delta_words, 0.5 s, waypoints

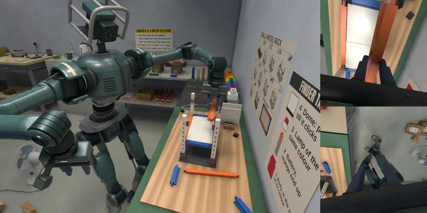R -250 396 387, -8 94 34, -99 -5 -10, 41. L 242 397 769, 0 100 0, 94 0 -34, 26. Base. Camera 645, -1 45 89, 100 3 0

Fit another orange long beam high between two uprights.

R right 0 L right 15 down 1 near 1 tipaway 0 close 25 B500500500
